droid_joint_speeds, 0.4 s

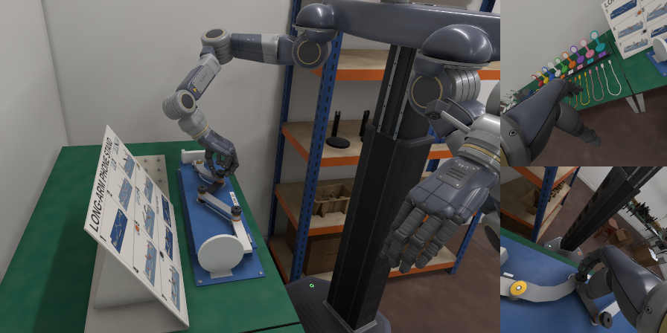R joints 47 83 -111 85 -63 87 57, 362 -214 95, 0 0 -100, -91 41 0, 20, tips 15 29 124, 24 64 125, 6 65 125, -9 41 58, -21 41 52. L joints 91 49 -41 123 65 -110 -1, 337 398 279, 0 0 -100, -100 0 0, 96, tips 15 12 123, 21 -106 124, 4 -106 125, -13 -107 122, -28 -104 102. Torso joints 618. Base. Camera 781 629 613, -47 -75 -47, -87 50 6

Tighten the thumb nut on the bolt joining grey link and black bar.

[0.69, -0.02, -0.05, 0.41, 0.10, -0.90, 1.22, 0.94, 0.000, 0.000, 0.000, 0.000, 0.000, 0.000, 0.000, 0.000, 0.000, -0.002, 0.003, -0.003, -0.001, 0.003, -0.004, 0.00, 0.00, 0.00, 0.00, 0.00, 0.00, 0.00, 0.00, 0.000, 0.000, 0.000, 0.000, 0.000, 0.000, 0.000, 0.000, 0.000, 0.000, 0.000, 0.000, 0.000, 0.000, 0.000, 0.000, 0.000, 0.000, 0.000]
